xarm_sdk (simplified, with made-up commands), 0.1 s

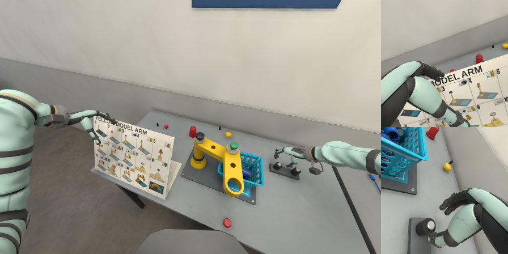R 451 -432 87, 0 0 -100, 86 50 0, 46, tips 12 10 104, 20 68 105, 6 68 105. L 419 308 310, -3 -42 -91, -100 9 0, 81, tips 13 10 103, 18 -89 104, 3 -90 105. Base. Head 2 40. Camera 114 2 633, 72 2 -70, 3 -100 0
right.set_servo_cartesian([451.4, -431.8, 86.8, -179.9, -0.1, 120.3])
right.set_gripper_position(480)
right.move_thumb(12.2, 10.2, 104.3)
right.move_index(20.1, 68.1, 105.2)
right.move_middle(5.5, 68.5, 105.2)
left.set_servo_cartesian([418.8, 307.9, 309.5, -179.8, -24.8, -95.1])
left.set_gripper_position(850)
left.move_thumb(12.7, 10.4, 103.3)
left.move_index(17.8, -89.0, 104.3)
left.move_middle(3.4, -89.5, 105.2)
base.move(0.0, 0.0, 0.0)
head.move(1.6, 40.1)

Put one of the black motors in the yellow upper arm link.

right.set_servo_cartesian([451.3, -432.1, 79.2, -179.9, -0.1, 120.3])
right.move_thumb(12.3, 9.5, 104.3)
right.move_index(20.1, 68.3, 105.2)
right.move_middle(5.4, 69.2, 105.3)
left.set_servo_cartesian([418.7, 308.0, 309.6, -179.8, -24.9, -95.1])
